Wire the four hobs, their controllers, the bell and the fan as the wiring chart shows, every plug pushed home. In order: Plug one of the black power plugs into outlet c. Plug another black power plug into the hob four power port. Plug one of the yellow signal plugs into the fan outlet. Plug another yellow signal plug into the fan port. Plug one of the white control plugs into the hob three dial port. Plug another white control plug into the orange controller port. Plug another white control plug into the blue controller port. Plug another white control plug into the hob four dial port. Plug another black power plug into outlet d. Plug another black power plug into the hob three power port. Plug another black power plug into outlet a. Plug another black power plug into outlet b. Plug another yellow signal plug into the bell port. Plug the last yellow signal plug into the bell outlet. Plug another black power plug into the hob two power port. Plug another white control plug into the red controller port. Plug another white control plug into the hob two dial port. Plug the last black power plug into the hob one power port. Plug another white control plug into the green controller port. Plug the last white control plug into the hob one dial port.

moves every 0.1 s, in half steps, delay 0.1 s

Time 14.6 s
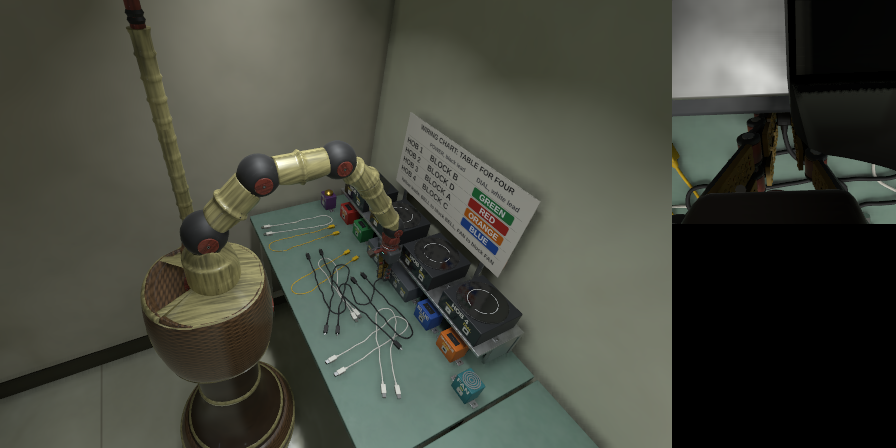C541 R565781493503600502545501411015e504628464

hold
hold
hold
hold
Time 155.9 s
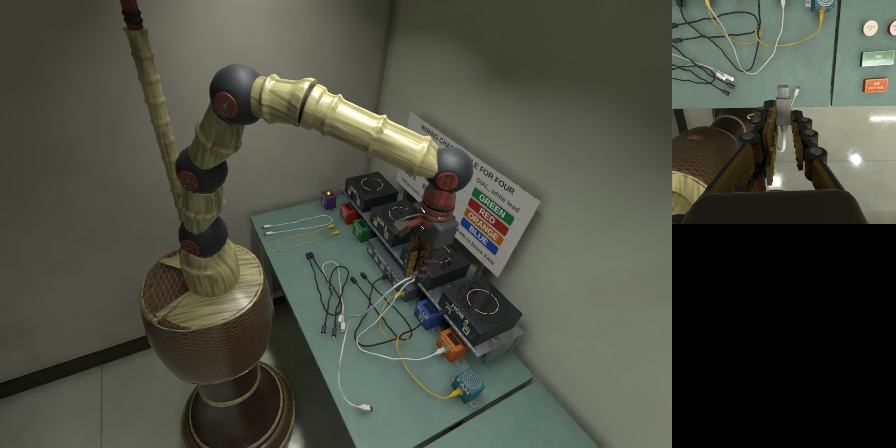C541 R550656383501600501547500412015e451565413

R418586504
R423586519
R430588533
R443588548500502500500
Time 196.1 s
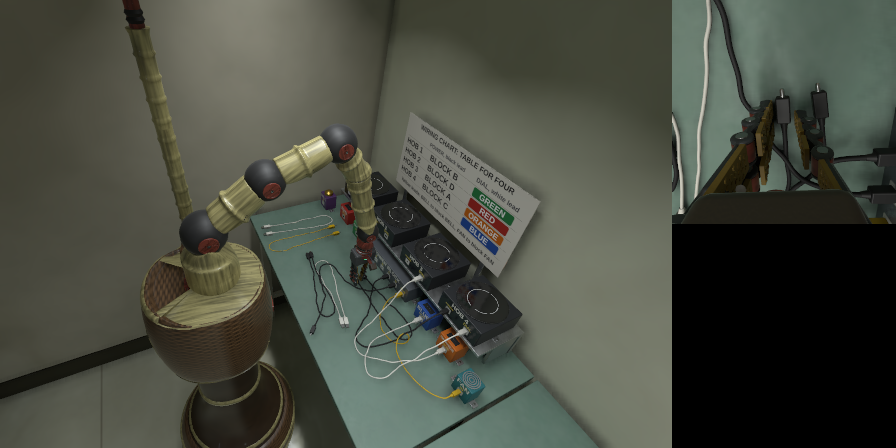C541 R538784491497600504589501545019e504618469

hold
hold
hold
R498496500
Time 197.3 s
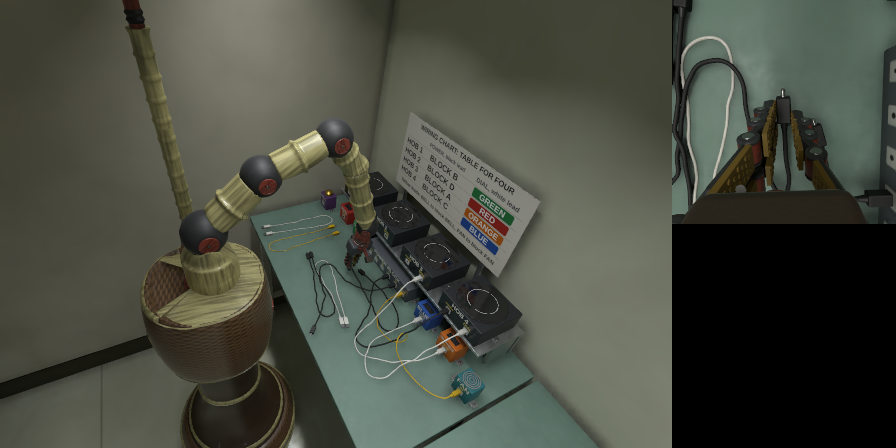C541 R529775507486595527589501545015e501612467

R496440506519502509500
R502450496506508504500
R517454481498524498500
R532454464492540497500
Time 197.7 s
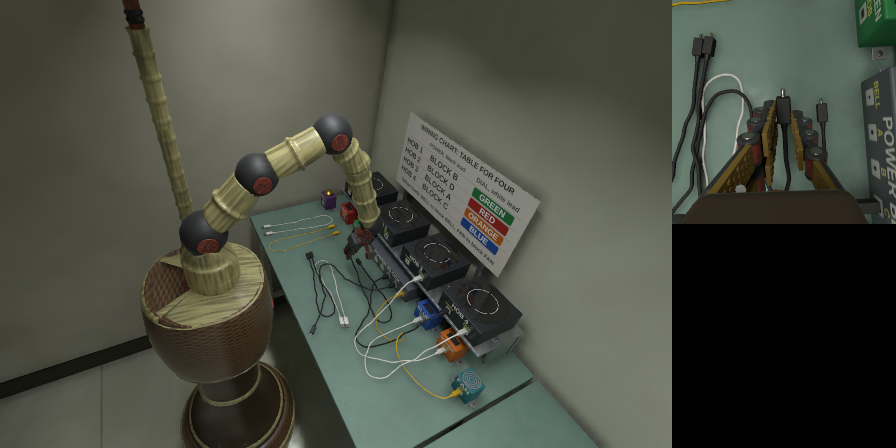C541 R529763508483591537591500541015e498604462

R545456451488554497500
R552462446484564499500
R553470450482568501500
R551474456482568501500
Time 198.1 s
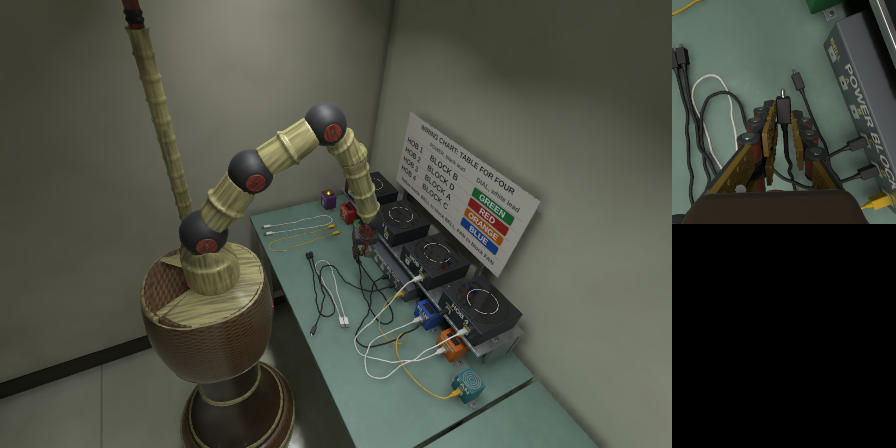C541 R539755499499595532600501500015e494596457

R547478461482564501500
R545478461484560503500
R543480461484560505500
R547482459484562507500
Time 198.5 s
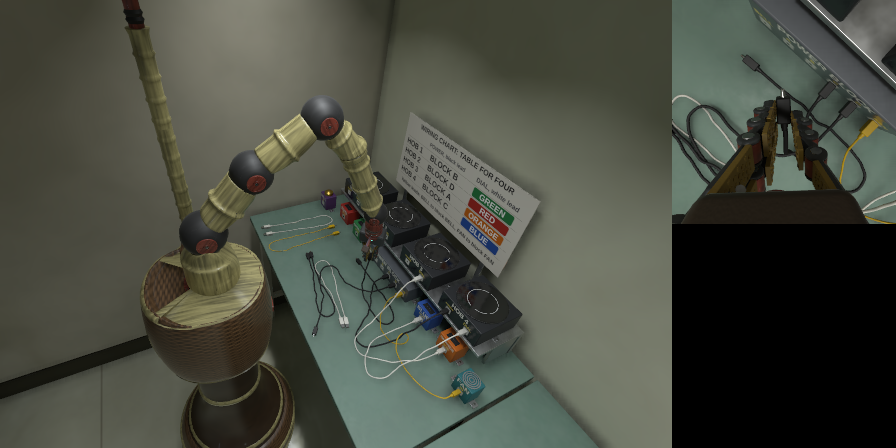C541 R548752492508598521592501461015e492594456

R553482458487562509500
R557482458489562511500
R561482462489558511500
R558486474491546509500
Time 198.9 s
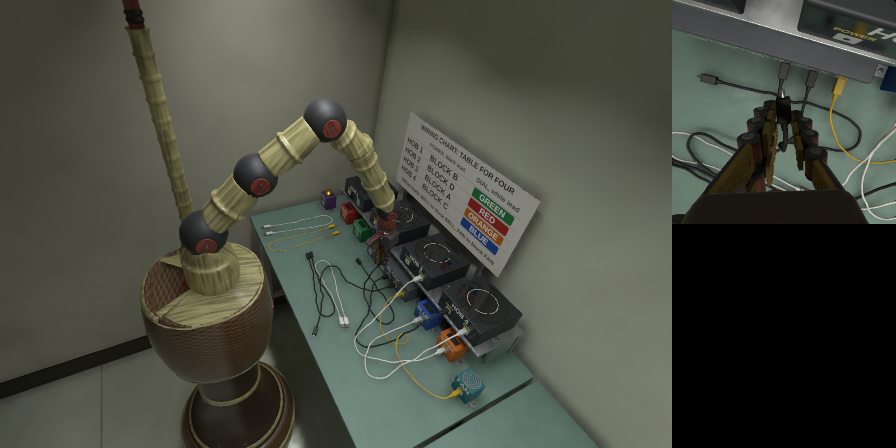C541 R561748483507600507561501421015e496596454

R555490490494532504500
R544494505498516502500
R531496510
R517496507
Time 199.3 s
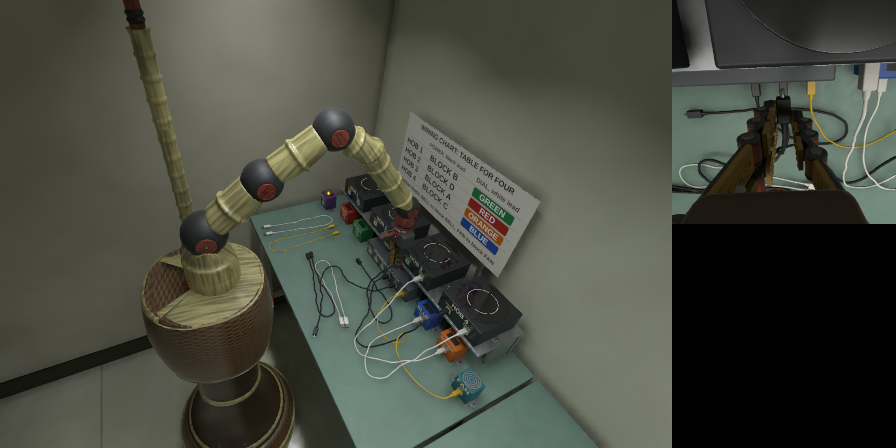C541 R572747482503600502544500410015e501602455

hold
hold
R498494496500500500500
hold
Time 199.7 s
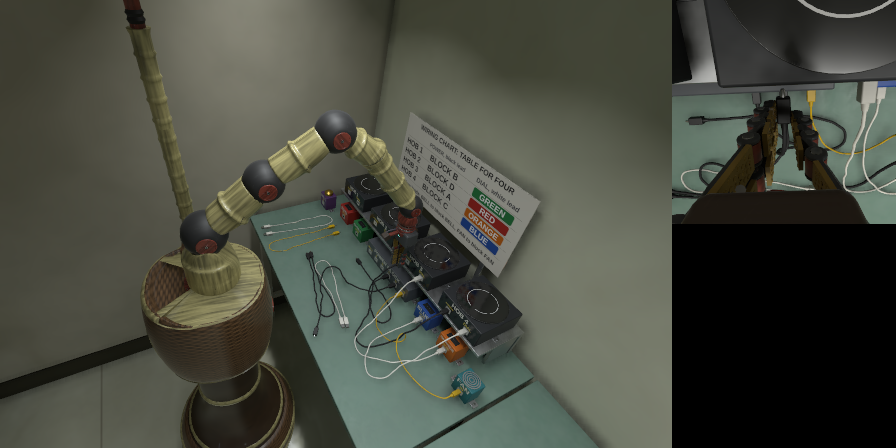C541 R573747482504600502544500410015e501602455

hold
R504498502498500500500
R512498505498500498500
R519498509
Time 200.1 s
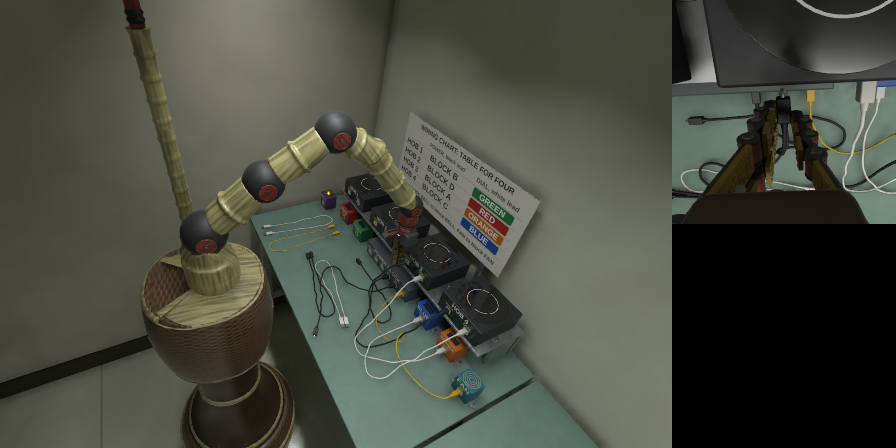C541 R574747482504600502544500410015e501602455

R519498509
R514496505
hold
hold
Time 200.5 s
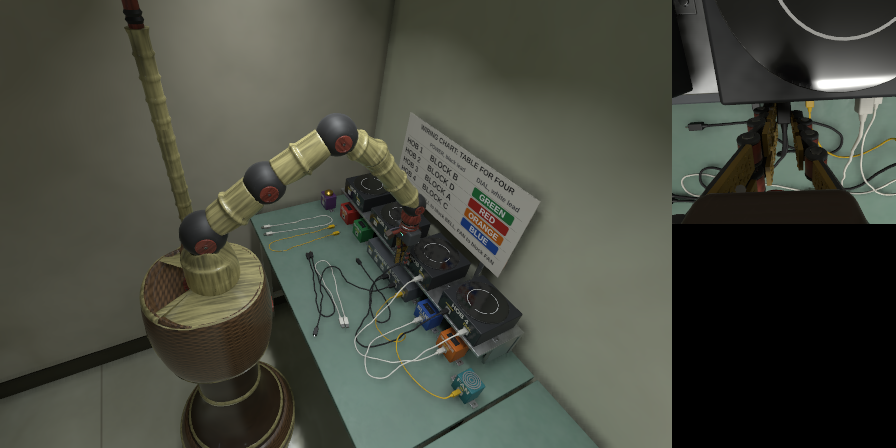C541 R577747484503600500544499410015e503605457

hold
R514496505
R519496509
R519496509
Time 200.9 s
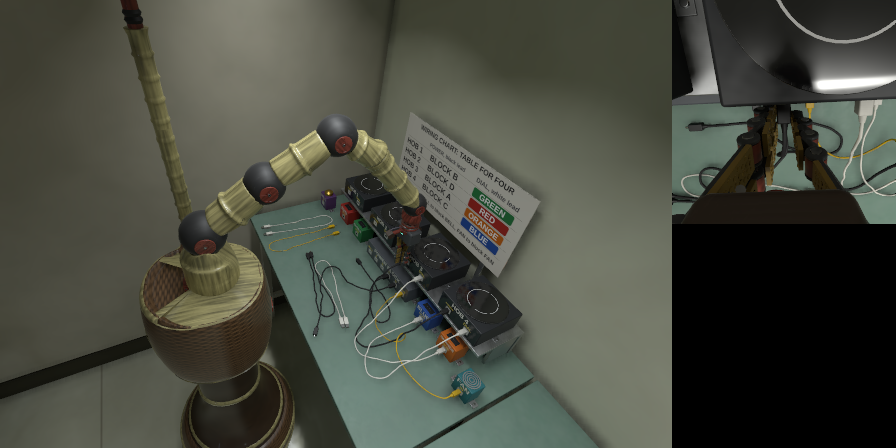C541 R577747484503600500544499410015e504606457

R517498507502500496500
hold
hold
R504496500
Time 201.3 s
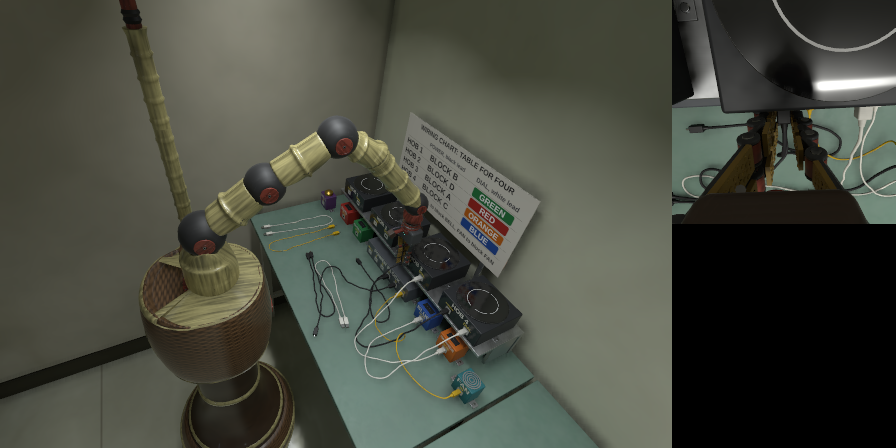C541 R578747485503600500544499410015e504607457

R496496496
R494496496
hold
hold
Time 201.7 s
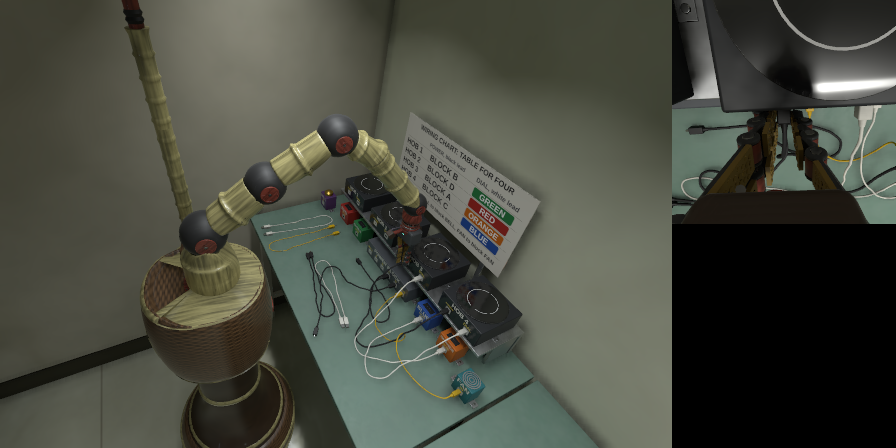C541 R578747485504600501544499410015e503605457

R496496496500500500535
hold
hold
hold
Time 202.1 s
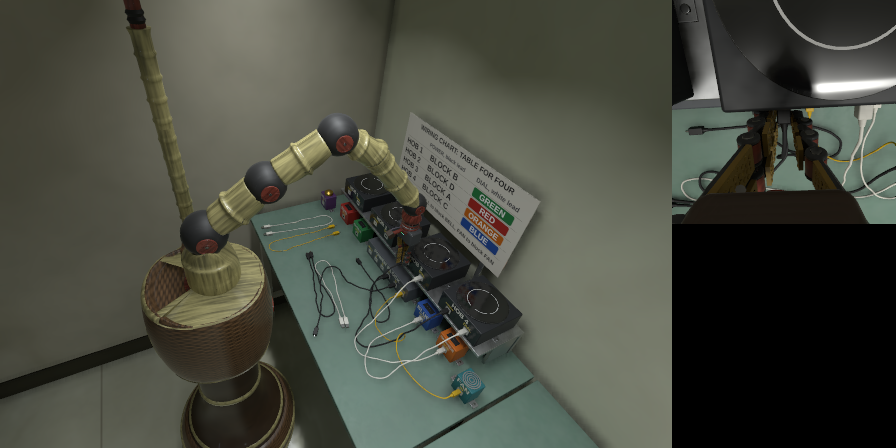C541 R578747485505600501544498410016e502605457

hold
hold
hold
hold
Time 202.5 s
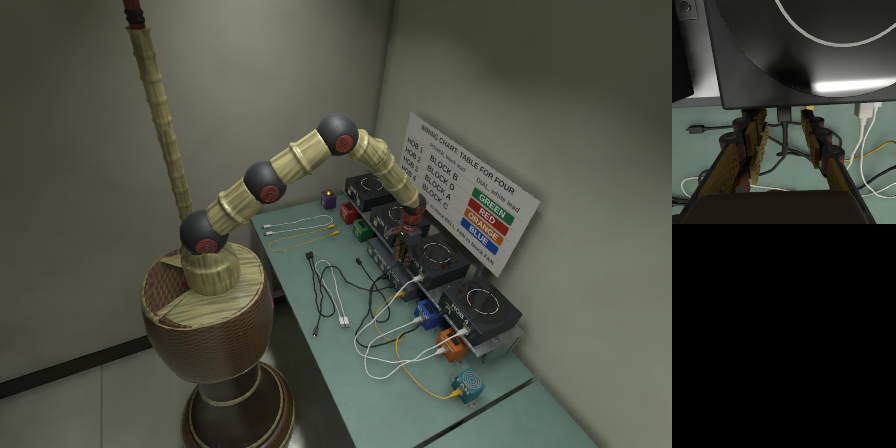C541 R577747484504600501544499410047e502605457

hold
hold
R498488498
R498474498500498500500
R490466505500492500500
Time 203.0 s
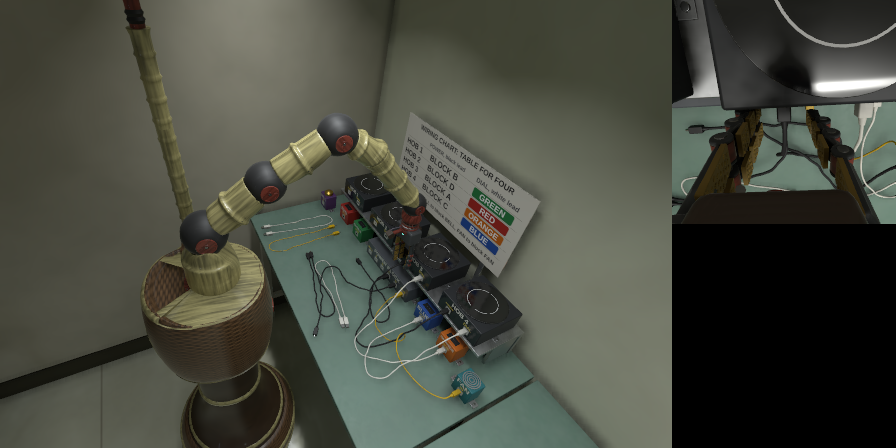C541 R578746484504600501544499410050e502604457

R477470516500484500500
R460484531500470500500
R445500548500452500500
R440516554500440502500
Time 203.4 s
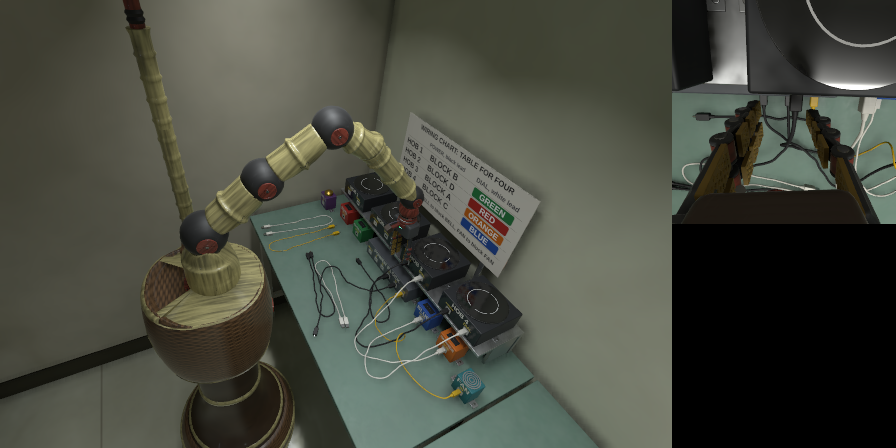C541 R572741490504600501559498419050e497599460

R439526552502432502500
R445532546502428502500
R447538542502426500500
R451540540502426500500
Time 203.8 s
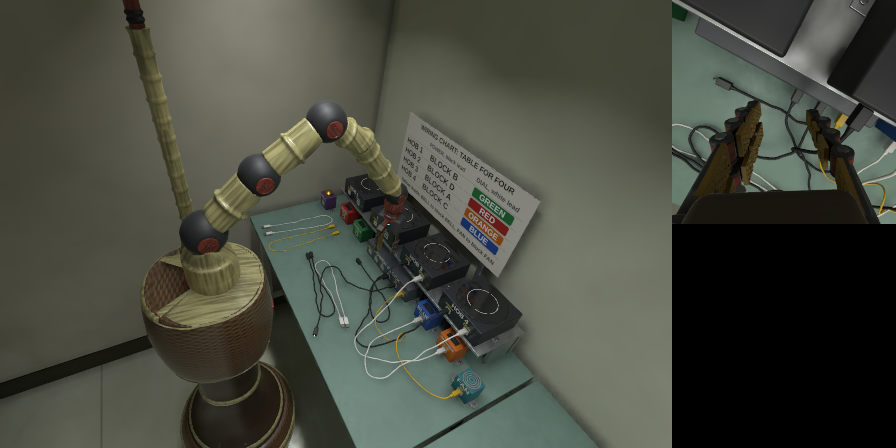C541 R560748501502600503591499458050e495601466

R448546538500428502500
R450550538500428502500
R452556537502430500500
R458556533502438500500
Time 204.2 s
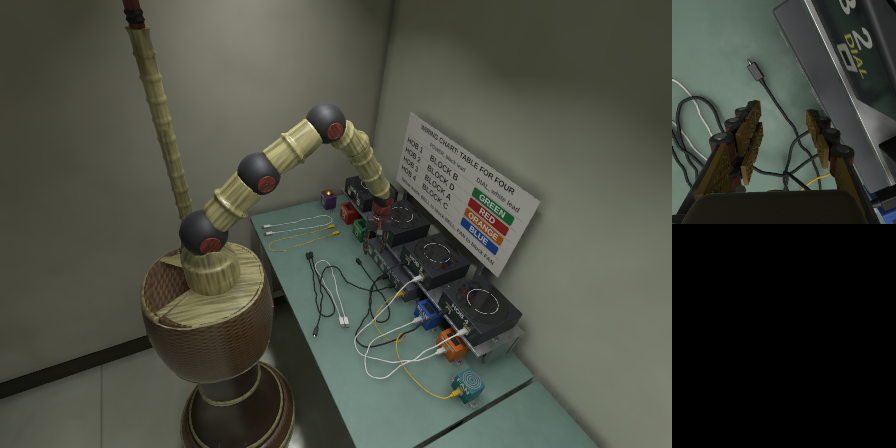C541 R551757508500600504600500504050e495605472

R464554527500450500500
R473546518500466500500
R483536509502480500500
R492520503502490500500
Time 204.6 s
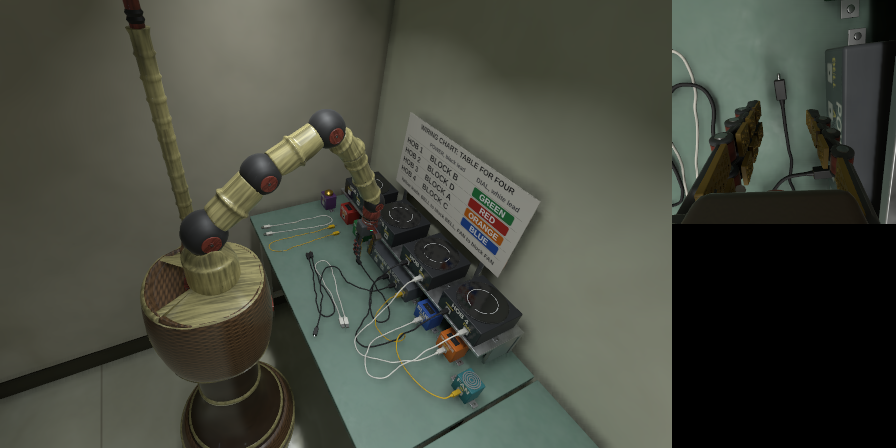C541 R543770515498600503591500542050e496614479

R494508498
hold
hold
hold
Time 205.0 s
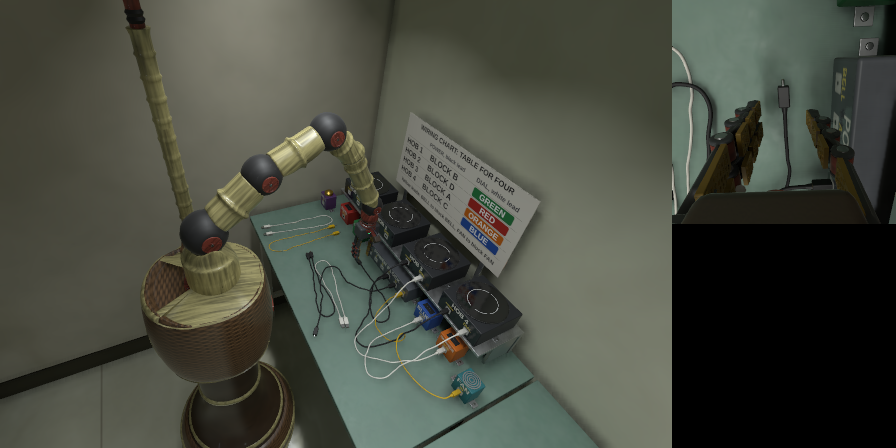C541 R542773516498600504590500545050e496615480

R498514500502498500480
R498532502
R498546502
R498548502
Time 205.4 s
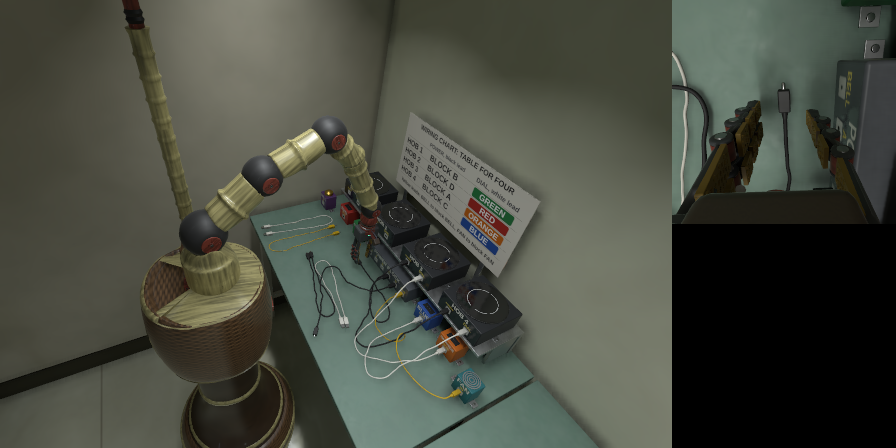C541 R542777516498600504589500545050e498617481

R498540500
R498526498
R498510496
hold
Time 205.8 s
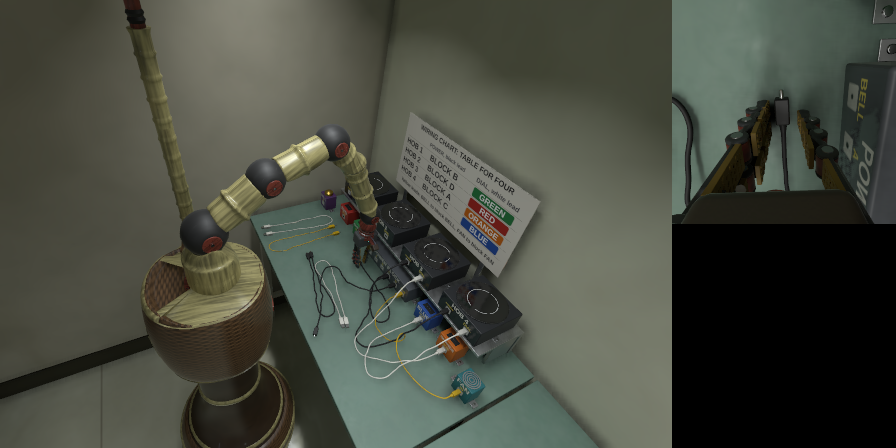C541 R542786517498600504589500545030e500625483

hold
hold
R500498498500500500470
hold
hold
